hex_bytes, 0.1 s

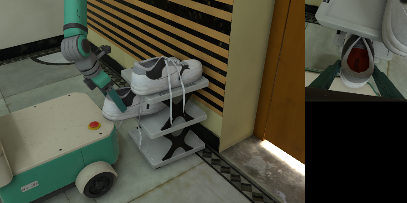R -164 616 956, 34 91 24, 58 0 -81, 86. Camera 885, -3 54 84, 100 5 0

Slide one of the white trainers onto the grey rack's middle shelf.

800800800800800800681
